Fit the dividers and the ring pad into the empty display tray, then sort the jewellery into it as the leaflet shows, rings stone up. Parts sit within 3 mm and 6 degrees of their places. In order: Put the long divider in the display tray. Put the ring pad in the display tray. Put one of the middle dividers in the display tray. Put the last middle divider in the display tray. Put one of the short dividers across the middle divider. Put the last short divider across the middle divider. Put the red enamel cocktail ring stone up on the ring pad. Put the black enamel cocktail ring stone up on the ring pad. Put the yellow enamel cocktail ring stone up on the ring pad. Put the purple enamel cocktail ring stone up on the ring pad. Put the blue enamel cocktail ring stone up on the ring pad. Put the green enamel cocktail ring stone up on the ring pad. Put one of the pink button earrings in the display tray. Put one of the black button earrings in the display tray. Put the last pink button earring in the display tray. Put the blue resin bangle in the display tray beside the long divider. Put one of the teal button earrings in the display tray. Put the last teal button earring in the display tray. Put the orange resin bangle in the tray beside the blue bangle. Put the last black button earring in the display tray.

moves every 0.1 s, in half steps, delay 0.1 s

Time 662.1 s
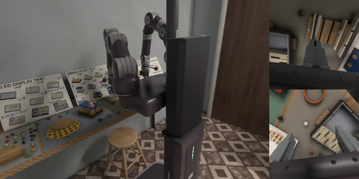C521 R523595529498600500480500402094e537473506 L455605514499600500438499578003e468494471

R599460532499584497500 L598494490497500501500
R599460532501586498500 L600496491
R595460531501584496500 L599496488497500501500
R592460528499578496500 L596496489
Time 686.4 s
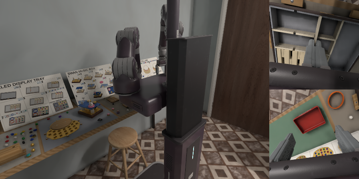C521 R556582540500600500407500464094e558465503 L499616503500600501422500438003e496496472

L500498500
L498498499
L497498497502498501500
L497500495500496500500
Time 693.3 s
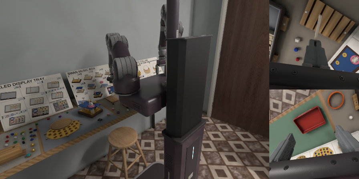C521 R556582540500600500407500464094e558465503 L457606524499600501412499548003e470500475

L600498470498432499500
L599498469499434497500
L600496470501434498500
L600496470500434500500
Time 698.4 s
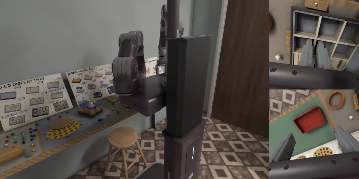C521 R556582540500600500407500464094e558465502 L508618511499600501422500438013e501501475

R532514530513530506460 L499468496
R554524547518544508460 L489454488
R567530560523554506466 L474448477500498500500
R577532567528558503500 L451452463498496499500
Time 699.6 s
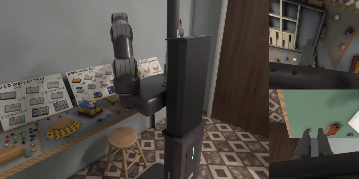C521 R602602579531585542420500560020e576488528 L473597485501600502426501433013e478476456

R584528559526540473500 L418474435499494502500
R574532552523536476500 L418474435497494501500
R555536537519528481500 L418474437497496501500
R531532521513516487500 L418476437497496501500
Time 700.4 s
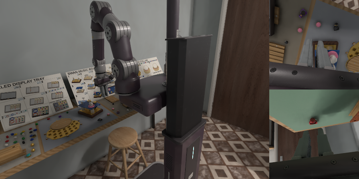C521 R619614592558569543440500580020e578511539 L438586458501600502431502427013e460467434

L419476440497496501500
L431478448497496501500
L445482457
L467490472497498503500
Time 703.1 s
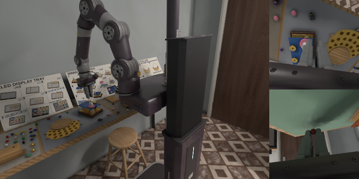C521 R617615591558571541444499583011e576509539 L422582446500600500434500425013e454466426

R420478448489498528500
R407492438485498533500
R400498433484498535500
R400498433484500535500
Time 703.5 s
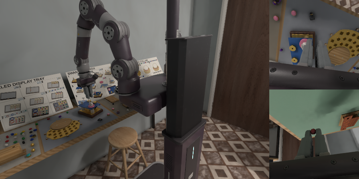C521 R599611580542584535443494582011e570497534 L422582446500600500434500425013e454466426

R400498433484500535500 L501498496
R398498433484500535500
R399498431482500534500
R397496430482498534500
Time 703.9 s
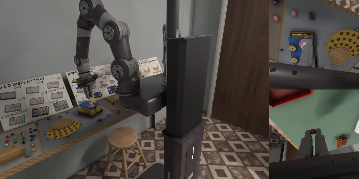C521 R578611566520595525445490583011e563489530 L422582446500600500434500425013e454466426

R397496430481498532500
R399496429481498532500
R399496431479498531500
R399494431479498531500
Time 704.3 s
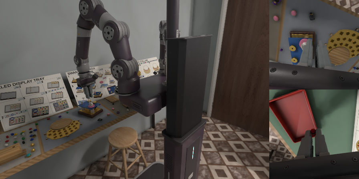C521 R556610552498599513447488584011e556485526 L422582446500600500434500425013e454466426

R399494431477496530500
R399492429478494529500
R401490430477494526500
R399490429476494528500
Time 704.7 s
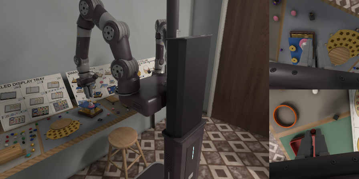C521 R534608538479598497446491584011e548484525 L422582446500600500434500425013e454466426

R401490430475492525500
R401490430475490525500
R403490430475490524500
R406492433476490522500
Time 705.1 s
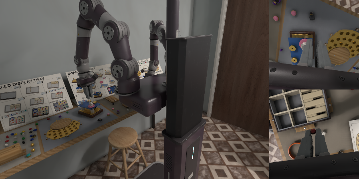C521 R513607523464591479442496582011e537486523 L422582446500600500434500425013e454466426

R423500445479492518500
R444512459485494514500
R470522475491496510500
R489524490
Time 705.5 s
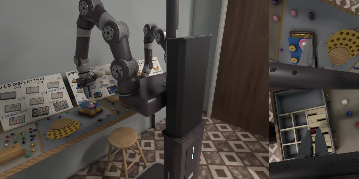C521 R498608513456583465438500579011e529492524 L422582446500600500434500425013e454466426

R499514496
R501504498
hold
hold
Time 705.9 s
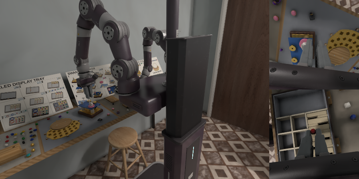C521 R498611513455582464438500578011e529495525 L422582446500600500434500425013e454466426

hold
R501502498
R501506496
R501508496
R501508498
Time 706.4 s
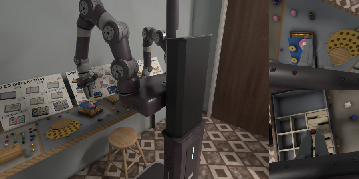C521 R497612513455582464438500578011e528496525 L422582446500600500434500425013e454466426

R501506498
R503504499
R503504499
R501504498
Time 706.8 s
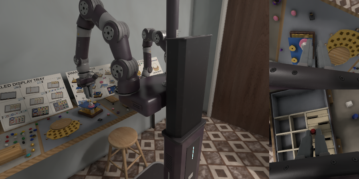C521 R498613512455582464438500578011e528497526 L422582446500600500434500425013e454466426

R501504498
R502504501
hold
hold
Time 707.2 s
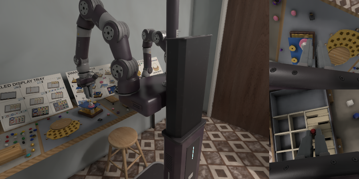C521 R497615513455582464438500578011e528498526 L422582446500600500434500425013e454466426

R501498498
hold
R501498498498500499510
R503498499498500499504
hold
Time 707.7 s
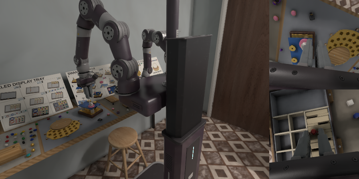C521 R497614513456582464438501578015e528498526 L422582446500600500434500425013e454466426

hold
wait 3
R501492498
R501484498
R501472498
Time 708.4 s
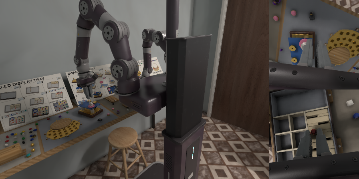C521 R497613513456582464438501578015e528497525 L422582446500600500434500425013e454466426

R501460498
R501460498
R501466498
R501480498
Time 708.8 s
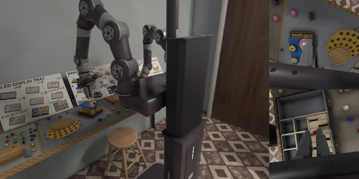C521 R497605513456582464438501579015e530490522 L422582446500600500434500425013e454466426

hold
hold
hold
R503494499 L503494499
R503484499e501486498 L503484499e497484501
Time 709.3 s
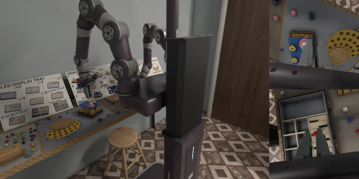C521 R497605512456582464438501578015e530489522 L422582446500600500434500425013e455466426

R503470499e500472500 L501470498e495470503
R501456498e500458500 L501458498e495458503
R501448498e501450498 L503448499e503452499
R503442499e501444496 L503442499e506448496
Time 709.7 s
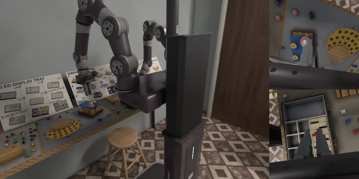C521 R497597512456582464438501578015e530480521 L422574446500600500434500425013e455457426

R503446499e501450498 L503446499e503452499
R501454498e500456500 L503452499e500456500
R501456498e500458500 L501456498e498458499
R503458499e500460500 L501460498e497460501
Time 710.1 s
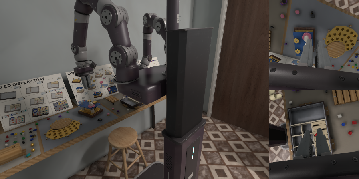C521 R497586512456582464438501578015e530470521 L422563446500600500434500425013e455447426

R503456499e500458500 L501458498e497458501
R501460498e497460503 L503458499e497458501
R501470498e496470507 L503468499e492464506
R503484499e496484505 L503484499e492480506
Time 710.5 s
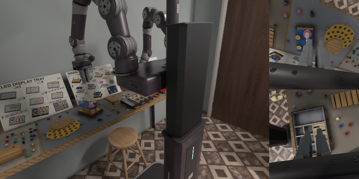C521 R497577512456582464438501578015e530461521 L422554446500600500434500425013e454438426

hold
hold
R501496498
hold
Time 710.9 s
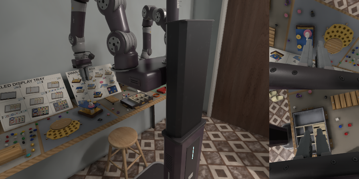C521 R497577512456582464438501578015e530461522 L422554446500600500434500425013e454438426

hold
R509498490
R520498477
R531498462
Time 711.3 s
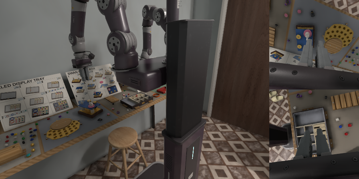C521 R499576511456582464438501578015e531461521 L422554446500600500434500425013e454438426

R543500447
R547500440
R550500438
R542498449
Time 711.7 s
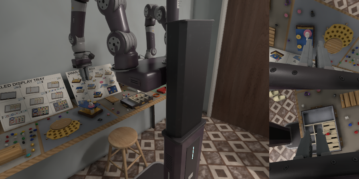C521 R507577500455582464438501579015e535460519 L422554446500600500434500425013e454438426

R532498460
R519500475
hold
R503498497 L501498498
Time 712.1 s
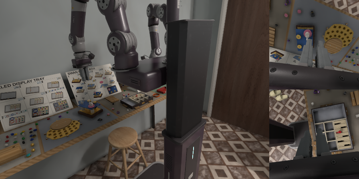C521 R513577493455582464438501579015e537460518 L422554446500600500434500425013e454438426

hold
hold
B500497502
B501490506
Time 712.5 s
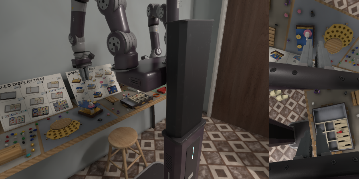C521 R513576493456582464438501578015e538460519 L422554446500600500434500425013e454438426

B503482511
B504473515
B505464520
B506457525
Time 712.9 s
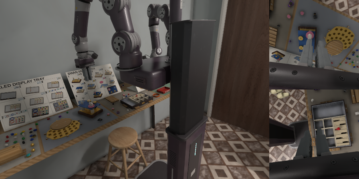C521 R517576500457582462434501575015e541460527 L429554449500600500437500422013e462438431

B508451529
B509444533
B509440535
B510436537
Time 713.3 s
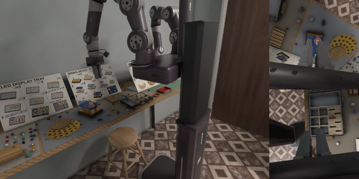C521 R526576516461582458427501569015e547460545 L443554456500600500445500417013e477438442

B511433539
B512431541
B512430541
B511431540
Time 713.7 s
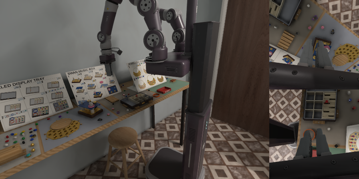C521 R535576538467582453420501560015e552460569 L459553468500600500455500411013e495438458

B511433539
B510437537
B509440535
B509444532
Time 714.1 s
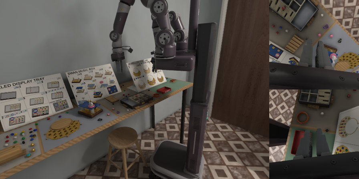C521 R541576559472582450413501550015e554460591 L474553481500600500466500406013e510438475

B508450529
B506457525
B505466520
B504474516
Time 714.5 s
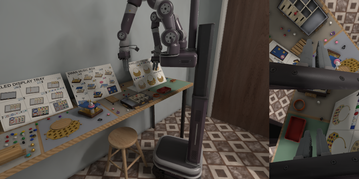C521 R543577574476582448410501543015e554460606 L482553492500600500473500404013e519438487

B503482511
B501490506
hold
hold
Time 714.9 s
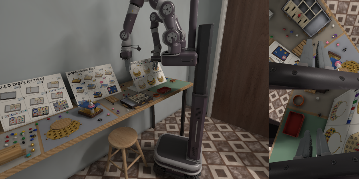C521 R544576577477582447409501541015e554460610 L484554493500600500475500403013e522438490

hold
hold
hold
hold
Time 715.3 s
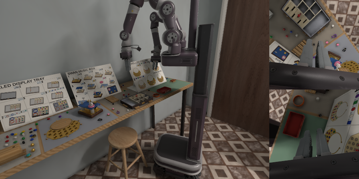C521 R544576577477582447409501541015e554460610 L484554493500600500475500403013e521438490

hold
hold
L490512484499500504507
L475528468495502509500
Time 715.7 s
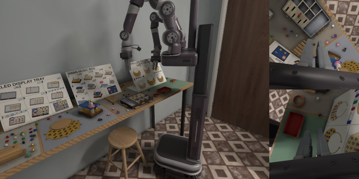C521 R544576577477582447409501541015e554460610 L483555492499600500475499403019e520439490

L460544455494504513500
L449554445492502516500
L443562437494502519500
L445560438498502520500
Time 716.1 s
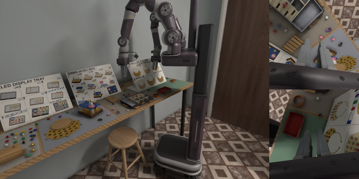C521 R544576577477582447409501541015e554460610 L473566481489599495473493404020e510447485

L456548450501502517500
L468532464501500515500
L473524468500500513500
L474524470503500511500
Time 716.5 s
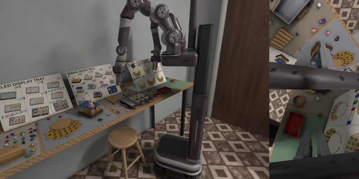C521 R544576576477582447409501541015e554460610 L464575472479598496474490404020e502455479

L464534463505500516500
L450550448511502523500
L442560441515502526500
L438558440516500528500
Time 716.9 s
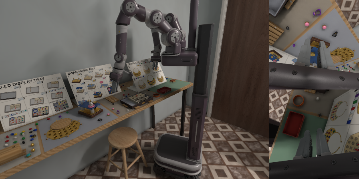C521 R543576577477582447409501541015e554460611 L454586463466594503474493404020e493465467

L439556442515500530500
L439558442516502535500
L439556442515504537500
L441556443515506537500
